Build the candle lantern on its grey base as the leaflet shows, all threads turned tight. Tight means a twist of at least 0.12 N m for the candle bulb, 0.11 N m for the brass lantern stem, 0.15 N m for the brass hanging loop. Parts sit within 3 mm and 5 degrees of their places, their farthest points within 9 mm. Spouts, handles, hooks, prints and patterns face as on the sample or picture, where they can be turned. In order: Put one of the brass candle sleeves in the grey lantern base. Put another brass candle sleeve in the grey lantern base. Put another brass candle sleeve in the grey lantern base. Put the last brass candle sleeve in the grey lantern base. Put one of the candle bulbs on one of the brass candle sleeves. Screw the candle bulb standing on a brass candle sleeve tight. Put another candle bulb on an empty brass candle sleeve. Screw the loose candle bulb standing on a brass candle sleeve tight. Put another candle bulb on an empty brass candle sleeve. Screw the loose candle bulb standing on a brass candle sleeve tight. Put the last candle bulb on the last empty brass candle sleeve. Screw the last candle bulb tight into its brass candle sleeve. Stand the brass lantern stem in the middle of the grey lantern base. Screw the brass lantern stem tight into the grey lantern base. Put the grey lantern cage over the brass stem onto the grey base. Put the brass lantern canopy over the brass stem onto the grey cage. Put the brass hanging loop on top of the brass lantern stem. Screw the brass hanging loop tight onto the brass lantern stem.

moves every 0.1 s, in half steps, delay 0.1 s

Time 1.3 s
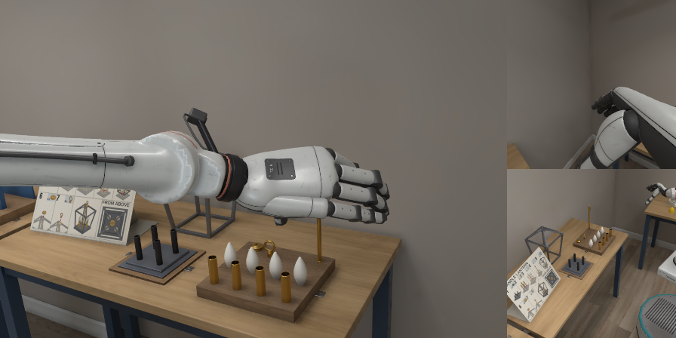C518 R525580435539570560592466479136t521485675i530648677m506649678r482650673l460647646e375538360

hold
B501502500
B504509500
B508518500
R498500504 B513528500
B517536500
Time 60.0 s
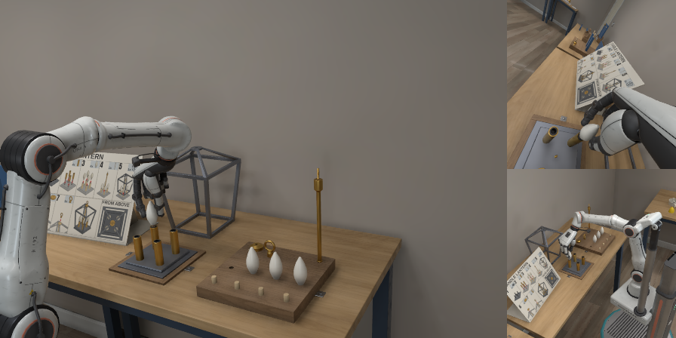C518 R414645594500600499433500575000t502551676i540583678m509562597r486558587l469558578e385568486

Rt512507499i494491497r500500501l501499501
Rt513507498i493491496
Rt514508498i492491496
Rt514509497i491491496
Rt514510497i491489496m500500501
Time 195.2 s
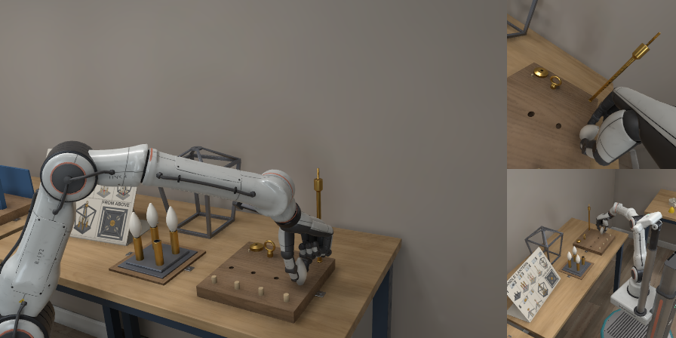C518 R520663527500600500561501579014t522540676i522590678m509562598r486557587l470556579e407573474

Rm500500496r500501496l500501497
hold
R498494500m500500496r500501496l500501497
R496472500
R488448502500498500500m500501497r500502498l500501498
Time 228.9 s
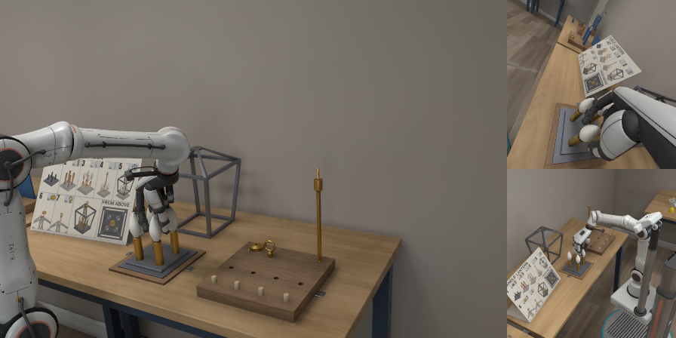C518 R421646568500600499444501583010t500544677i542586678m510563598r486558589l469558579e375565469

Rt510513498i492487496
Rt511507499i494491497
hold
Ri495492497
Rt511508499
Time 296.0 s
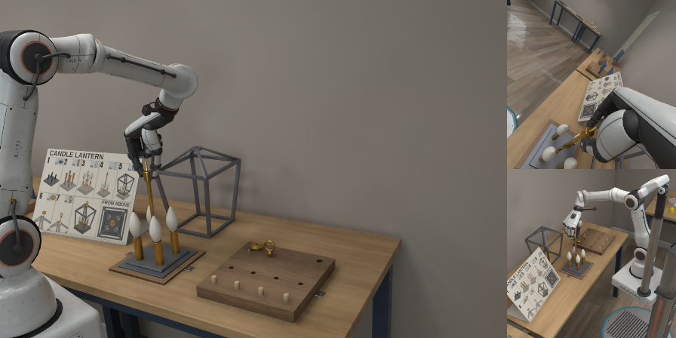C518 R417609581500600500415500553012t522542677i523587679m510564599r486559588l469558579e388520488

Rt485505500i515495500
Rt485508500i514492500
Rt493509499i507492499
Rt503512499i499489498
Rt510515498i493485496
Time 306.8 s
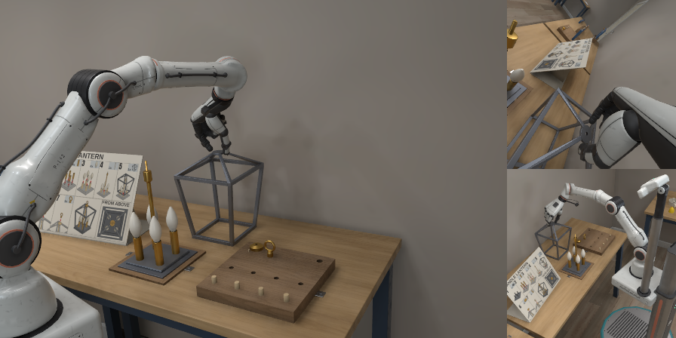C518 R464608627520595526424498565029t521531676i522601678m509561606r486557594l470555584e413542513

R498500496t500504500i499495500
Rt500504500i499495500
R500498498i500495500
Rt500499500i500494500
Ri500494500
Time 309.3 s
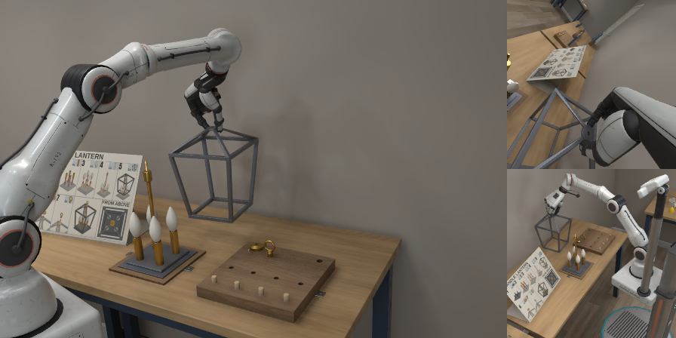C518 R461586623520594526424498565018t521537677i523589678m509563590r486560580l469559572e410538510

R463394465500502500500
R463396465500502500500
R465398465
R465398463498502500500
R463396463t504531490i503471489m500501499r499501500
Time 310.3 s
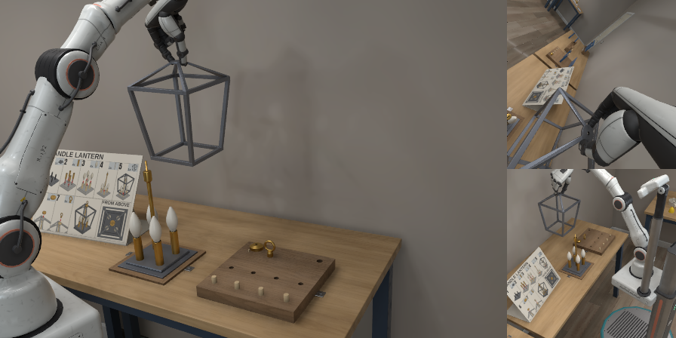C518 R441532604521594526427498568018t523537676i522589678m509564589r485561580l469559572e402530503

R427470429
R427488429
R435514435
R445540443
R457566457
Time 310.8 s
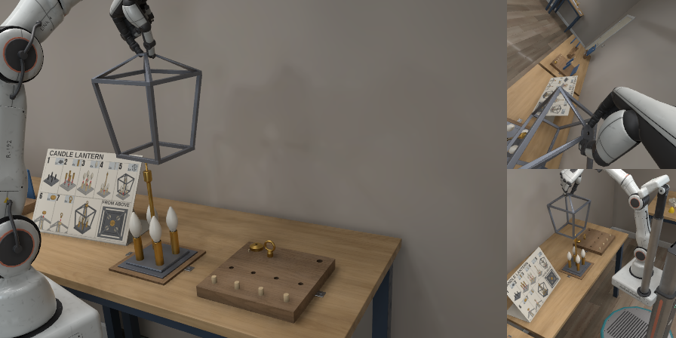C518 R422527587522594526427498568018t523537676i522589678m509564589r485561580l469559572e382517480

R476586474
R492600490
R500606496
R500604496
R500602496t501531490r500501499
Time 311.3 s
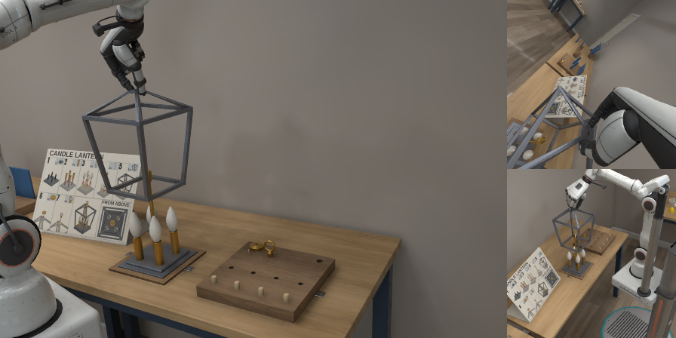C518 R416552581521594525427498568018t524537676i522589678m509564589r485561580l469559572e371515465

R500596496
R500592496
R500580496
R500568496
R498558496
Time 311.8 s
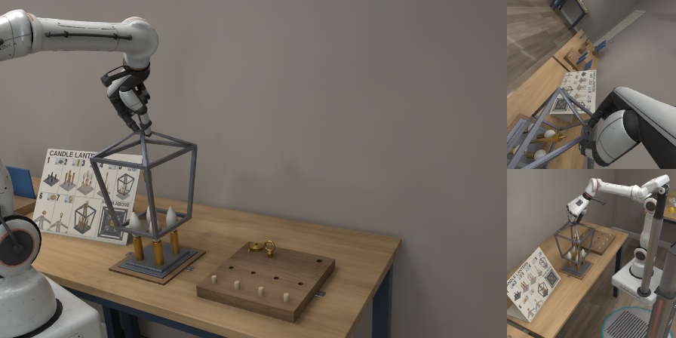C518 R416582581521594525427498568018t523537676i522589678m509564589r486561579l469559572e369515463

R498546498
R500536498
R500524496t500531490
R500514496
hold
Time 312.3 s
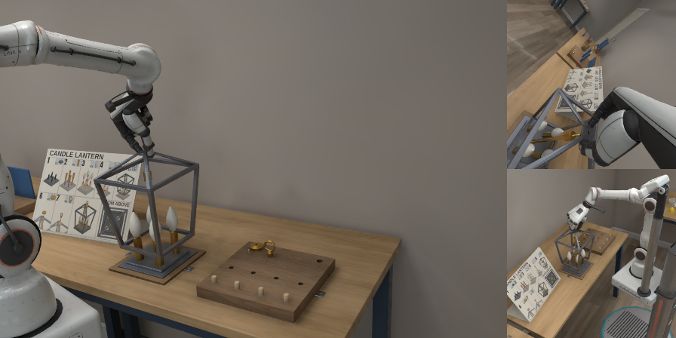C518 R416594581521594525427498568018t522537676i522589678m509564589r486561579l469559572e370515464

hold
hold
hold
R500498496
R500500496
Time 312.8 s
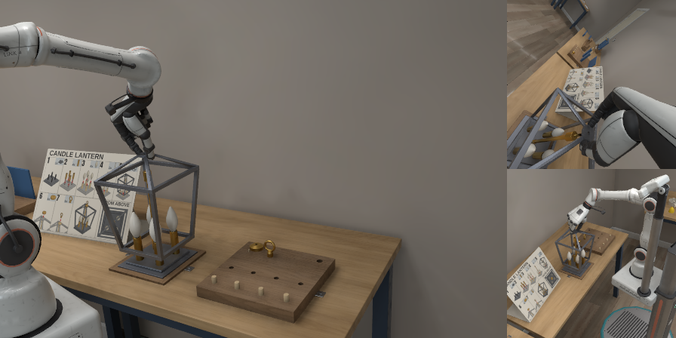C518 R416594581521594525427498568018t521537676i522590678m509564589r486561579l469559572e370515464

R500502498500500502500
R500502498498500502500
R502502498
R500500496
R500498496
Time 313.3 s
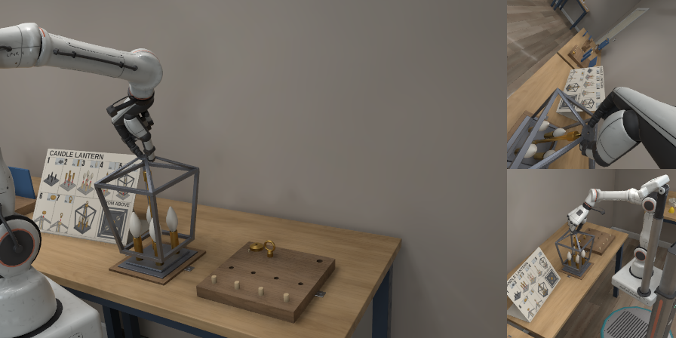C518 R416596581520595524427498568018t521537676i522590678m509564589r486561579l469559572e371515465

hold
hold
R500498498
R500502498
R500506496
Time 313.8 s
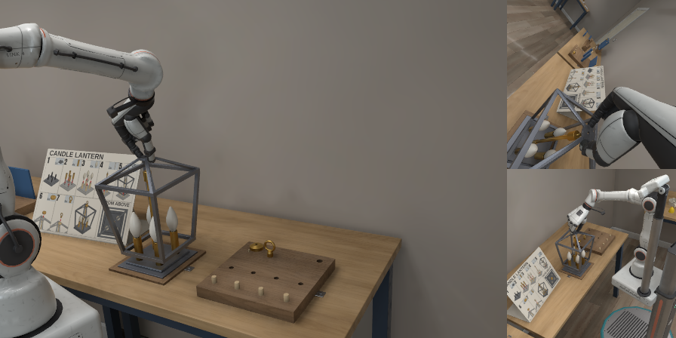C518 R416597581520595524427498568018t521537676i522590678m509564589r486561579l469559572e371515465

R500506496
R498506496
R498506498
R498506498
R500506496
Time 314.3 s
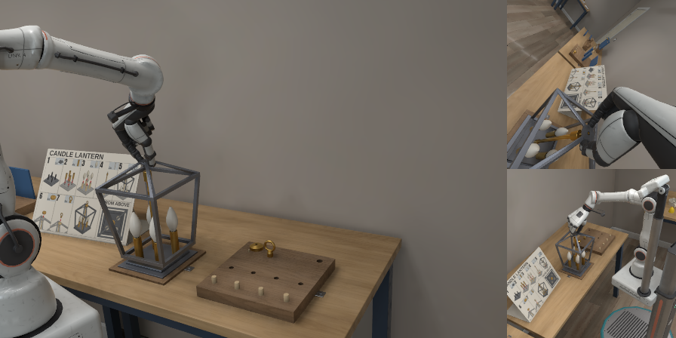C518 R416600581520595524427498568018t521537676i522590678m509564589r486561579l469559572e371515466

R500506496500500500500
R500506496
R500506498
hold
hold
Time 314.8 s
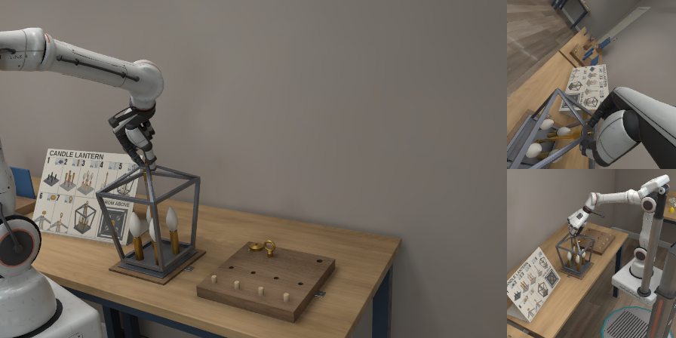C518 R416603581520595524427498568018t521537676i522590678m509564589r486561579l469559572e372515466

hold
hold
R500494496500500502500t503531490i505472490
hold
R500496498498502502500
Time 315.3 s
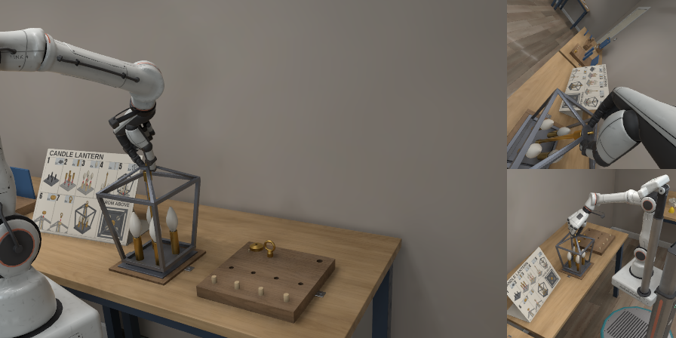C518 R416603581519595524427498568018t521538676i522590678m509564589r486561579l469559572e372515466

hold
R500500498
R500504496
R500506496
R500506498
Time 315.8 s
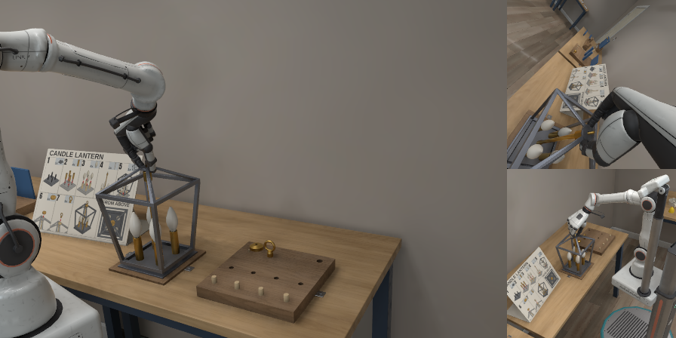C518 R416604581519596523427498569018t521538676i522590678m509564589r486561579l469559572e372515467

R500508498
R500508496
R500494496
hold
hold
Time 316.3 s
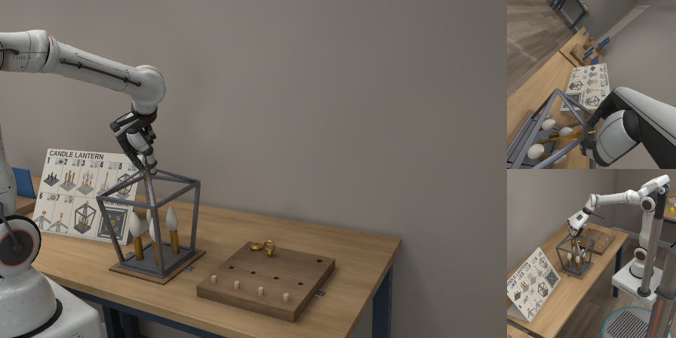C518 R416606581518595523427497569018t521538676i522590678m509564589r486561579l469559572e373515467

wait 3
R500498498t502525493i503477492
Rt501516497i501487497m500500502
Rt501497503i499518504m499501504r500499502l500500501
Rt499464502i498534503m500497507l501498505
Rt498451499i498552498m500498513r500495509l501498504
Rt500458497i500532497m500499507r500498507l501498505
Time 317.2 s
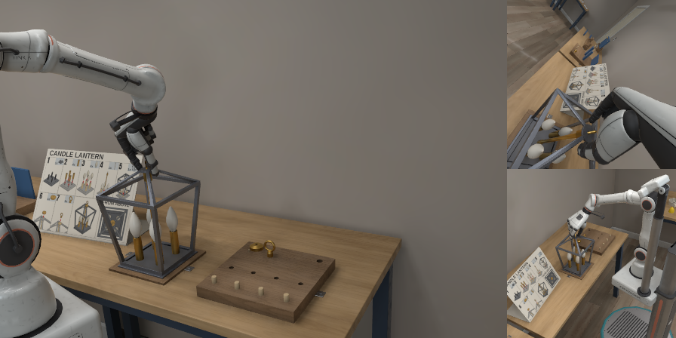C518 R417605581519595523427497569049t521519680i520615682m509562594r486560582l469558575e373515467

Rt502480497i502523495m499500509l501498508
R500500498t502491498i502510497r500500503
Rr500500503l501499505
Rm500500501r500500503
R500492498t500503501i500490502r500500504
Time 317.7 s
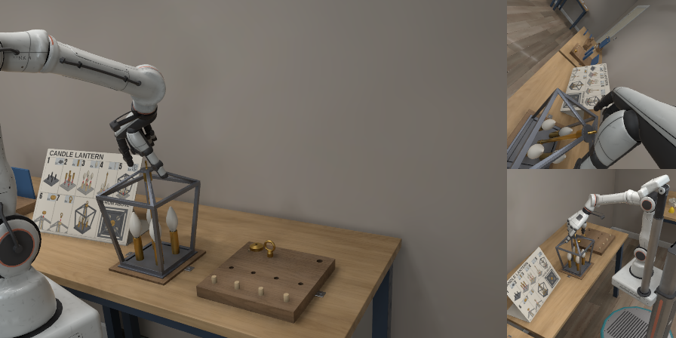C518 R416606581519596523427498569098t522485676i522648676m508562605r486557590l470555584e373515468

R500470498t500509501i500484502
R506450498t500511501i500483501
R528446498500508504500t499512500i499487500
R556456497498518508500t499510500i499488500
R584476497496526510500t500511500i500487500
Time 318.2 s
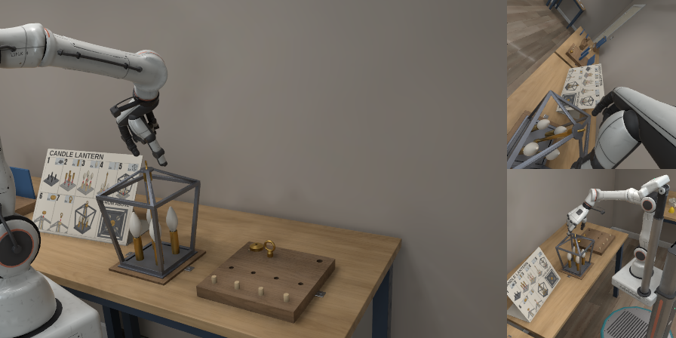C518 R420596581518596523430496572074t521499677i521627678m508562605r486557594l470555584e372515467

R604494496496530512500t500512500i500487499
R610506496498532514500t500511500i500488492
R610512494498534512500t500510500i501488483
R606524494496534510500t500509499i502490482
R598538497496532508500t500509494i501497491
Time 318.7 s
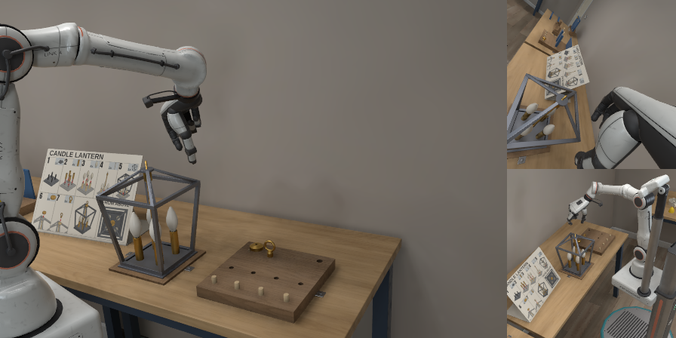C518 R448596580511598515455492589046t521515677i522605665m508562605r486557594l470555584e383516476

R590556497496532506500t500510487i501499495
R582570495496530506500t501510483
R568580497498526504500t501510490i500497498
R560586497498524502500t500509503i501492498m500500497r500500497l500501498
R554590497496524502500t499500500i500500501m501500500r500500501l501500500
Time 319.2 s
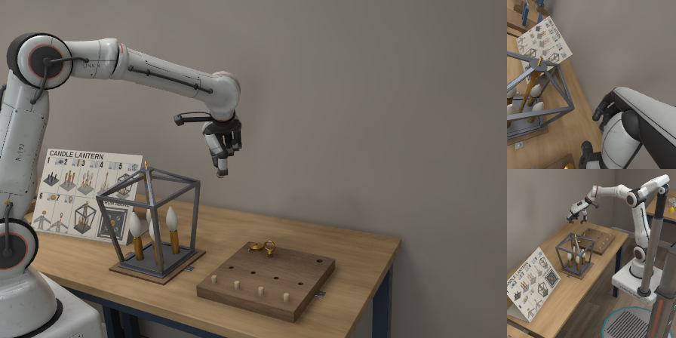C518 R471614580505600508481493598028t523531661i523601657m508562605r486557594l470555584e398521484

R554590497496522502500t500500496i500500499r500500501
R554592497498522502500t501497493i499505501m500500502l500500501
R552592495498522502500t501498496
R548594495496524502500t501499497
R542592497496524502500t500500498
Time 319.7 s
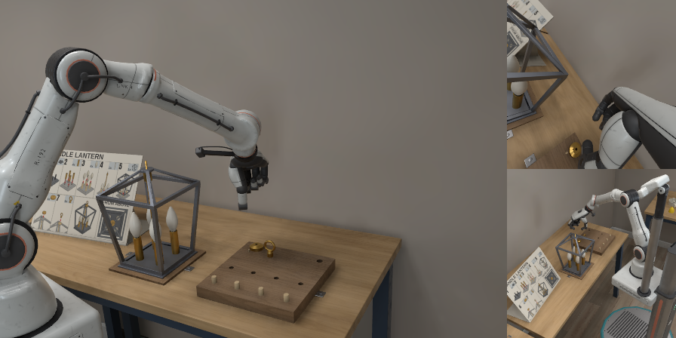C518 R486640579501600503503497600029t523531658i523602657m509562606r486557594l469556584e411529491

R530590498498514500500
R520584498
R510574498
R502560498
R498544498
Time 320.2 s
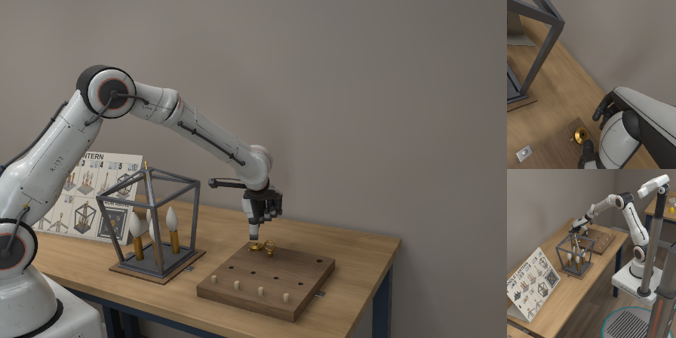C518 R492664579499600501511499599029t523532656i523602657m509562606r486557594l469556584e423540498

R498530500
R498516500
hold
hold
hold
R498498498
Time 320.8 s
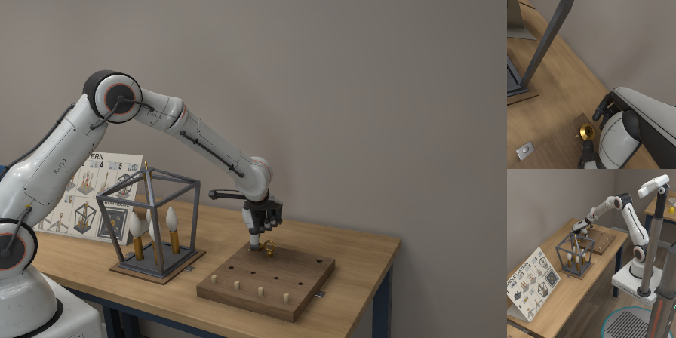C518 R492668579500600501511499599029t523532656i523602657m509562606r486557594l469556584e425542499

hold
R498504502
R500512504
R500520502
R498522498
R498516498
